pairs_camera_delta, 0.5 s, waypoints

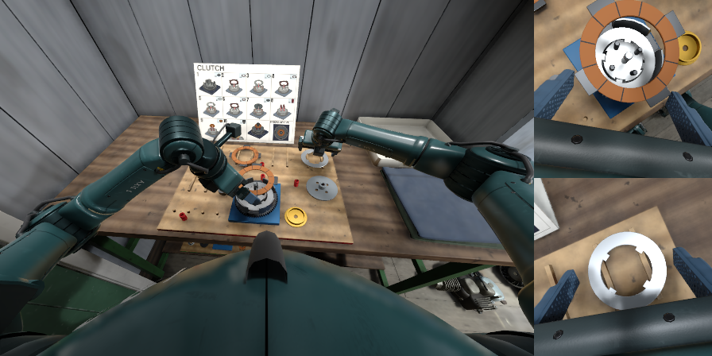R 187 -103 668, 14 15 98, 97 20 -17, 110. L -68 23 463, 33 39 86, 65 56 -50, 108. Base. Head 0 49. Camera 496, 0 -66 -75

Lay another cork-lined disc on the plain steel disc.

R: position x=+0 y=+13 z=+17 rotation rx=-0.1 ry=+0.0 rz=-0.3 | L: position x=+0 y=+15 z=+18 rotation rx=+0.0 ry=+0.1 rz=+0.0 grip=-10 | base forward=+0 left=+0 turn_left=+0.0 | head pan=+0.1 tilt=+0.0
